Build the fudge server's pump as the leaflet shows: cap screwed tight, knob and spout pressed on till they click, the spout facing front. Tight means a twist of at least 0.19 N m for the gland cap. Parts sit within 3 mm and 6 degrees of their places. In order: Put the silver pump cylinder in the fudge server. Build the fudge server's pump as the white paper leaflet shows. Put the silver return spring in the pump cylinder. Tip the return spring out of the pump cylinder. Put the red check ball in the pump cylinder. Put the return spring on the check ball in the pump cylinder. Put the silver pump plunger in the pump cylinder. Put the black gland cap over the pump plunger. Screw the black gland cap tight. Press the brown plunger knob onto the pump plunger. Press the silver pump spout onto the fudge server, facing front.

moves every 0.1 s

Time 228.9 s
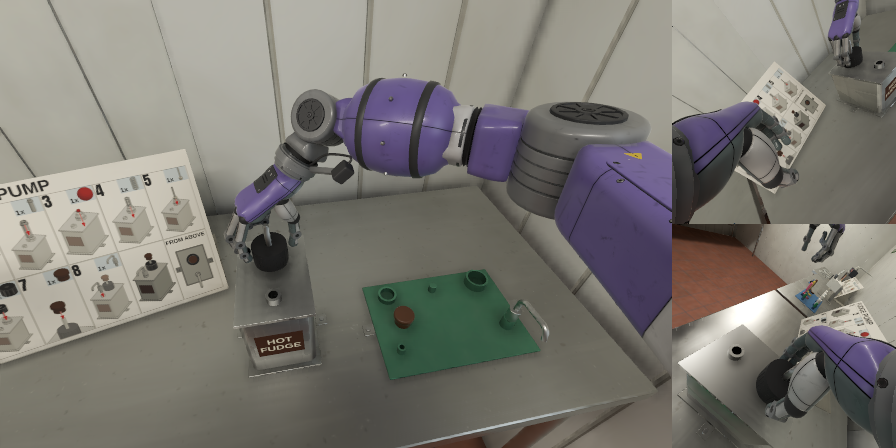C541 R475595345500600500410500456062t515508624i523585626m507585626r490540566e558540318 L397570294499600500487500401037t515479625i524427625m506427626r490460566e378531198 E483541

R499500500500444500500
R499500500500450499500
R499500499500468499500
R500500500501489499500
hold
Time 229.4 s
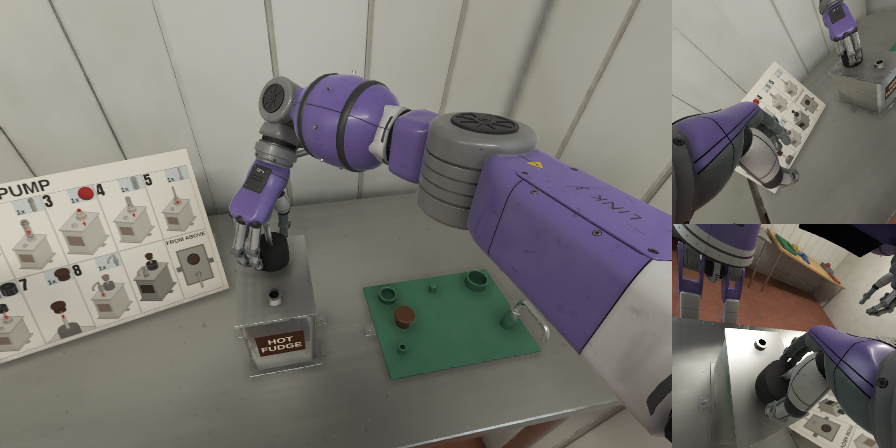C541 R475596345499600499449499414062t515508624i523585626m507585626r490540566e535542317 L397570294499600500487500401037t515479625i524427625m506427626r490460566e378531198 E483541

R501500500
hold
hold
R500500501t500504500i500497500m500496500
R500500501500501500500t500505500i500496500m500495500
